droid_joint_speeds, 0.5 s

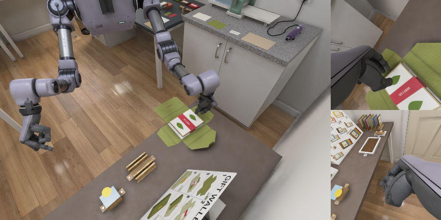R joints 42 8 88 0 -92 80, 684 -335 165, 46 48 -75, 40 -86 -31, 0, tips 21 44 81, 20 47 125, 5 43 74, -11 40 66, -27 38 60. L joints 60 2 41 -9 -112 95, 637 304 63, -7 -47 -88, 22 -87 45, 21, tips 15 -29 124, 22 -66 125, 5 -66 125, -12 -41 60, -27 -39 55. Torso joints 443. Base. Camera 1113 -11 765, -60 18 -78, 31 95 -2

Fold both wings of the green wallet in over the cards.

[0.00, 0.00, 0.00, 0.00, 0.00, 0.00, 1.00, 0.000, 0.000, 0.000, 0.000, 0.000, 0.000, 0.000, 0.000, 0.000, 0.000, 0.000, 0.000, 0.000, 0.000, 0.000, 0.09, -0.05, -0.11, -0.18, -0.03, -0.02, 0.71, 0.000, -0.004, 0.002, -0.001, 0.003, 0.000, 0.000, 0.003, 0.001, 0.000, 0.002, 0.006, 0.000, 0.002, 0.004, 0.000, 0.000, 0.000, 0.000]
